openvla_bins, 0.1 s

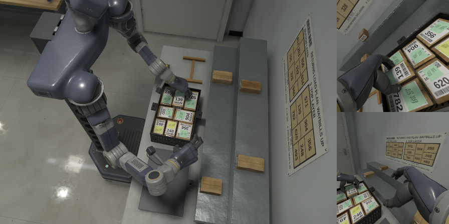R 75 124 1070, 13 -28 95, 87 -44 -24, 75, tips 15 2 124, 24 91 126, 7 92 125, -10 40 66, -21 39 59. L 62 -84 1402, 2 45 89, -98 -18 11, 55, tips 16 -11 124, 23 -80 125, 6 -80 125, -10 -43 56, -22 -42 51. Base. Camera 1312, 0 -47 -88

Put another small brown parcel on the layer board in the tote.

128 128 128 128 128 128 200 128 128 128 128 128 128 128 128 128 128 128 128 128 128 128 128 128 128 128 128 128 106 126 131 129 128 127 129 128 127 129 128 128 128 128 128 128 128 128 128
